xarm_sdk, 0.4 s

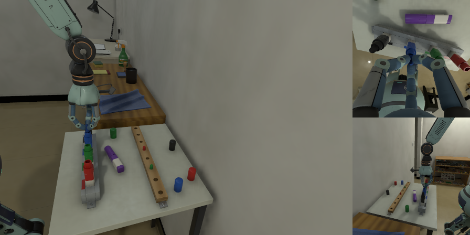R 340 42 147, -1 -1 -100, -24 -97 2, 6, tips 0 -11 146, 9 5 146, -10 6 146. Base. Camera 375 -611 519, 36 81 -46, 93 -35 11
arm.set_servo_cartesian([339.7, 42.2, 146.7, 179.1, 0.6, -13.9])
arm.set_gripper_position(36)
arm.move_thumb(0.0, -10.8, 145.8)
arm.move_index(8.9, 5.0, 146.2)
arm.move_middle(-10.4, 5.7, 146.1)
base.move(0.0, 0.0, 0.0)

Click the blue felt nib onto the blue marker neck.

arm.set_servo_cartesian([339.8, 42.2, 141.7, 179.1, 0.5, -13.9])
arm.set_gripper_position(0)
arm.move_thumb(0.0, 1.2, 139.0)
arm.move_index(-6.0, -4.1, 136.2)
arm.move_middle(5.6, -3.4, 136.0)
base.move(-0.1, -0.1, 0.0)
